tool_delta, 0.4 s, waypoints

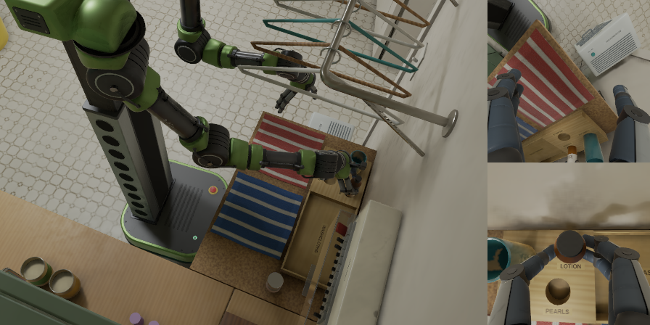R 433 1311 652, 54 82 -17, -29 -1 -96, 30, tips 0 -23 145, 12 25 147, -12 24 147. L 253 1274 963, -2 100 -1, 92 2 39, 126, tips 0 75 145, 12 -74 147, -12 -74 147. Base. Camera 2285, 4 87 48, 100 -4 0

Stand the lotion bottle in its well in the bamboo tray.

R493500510500500500485t500510497i500492498m500492498 L500500500500500500500 B500500500
